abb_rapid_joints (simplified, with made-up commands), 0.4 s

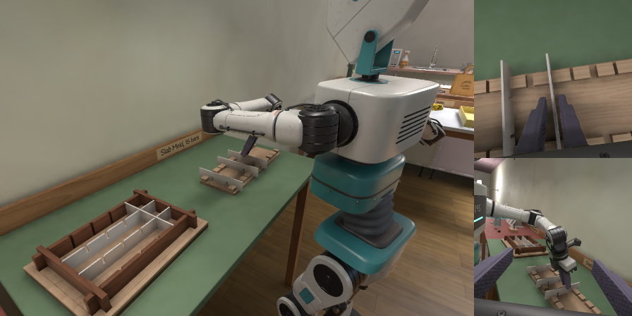R joints -19 55 44 123 -36 75 -55, 325 -237 325, 23 97 -7, 97 -23 3, 128. L joints 83 18 -90 102 -121 95 103, 505 64 66, 39 15 -91, 35 -94 0, 19. Torso joints 380. Base. Camera -266 721 538, 70 -56 -44, -61 -79 2
T_ROB_R: MoveAbsJ [-18.6,55.4,43.9,123.0,-35.6,74.5,-55.3], v10, fine, tool0;
T_ROB_R: g_MoveTo 128.0;
T_ROB_L: MoveAbsJ [83.1,18.4,-90.1,101.6,-121.2,95.1,103.0], v10, fine, tool0;
T_ROB_L: g_MoveTo 18.7;
Set_torso [379.7];
Set_base [0.0,0.0,0.0];

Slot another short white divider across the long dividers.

T_ROB_L: MoveAbsJ [80.8,18.2,-91.9,100.7,-123.8,93.1,103.5], v80, fine, tool0;
T_ROB_L: g_MoveTo 0.0;
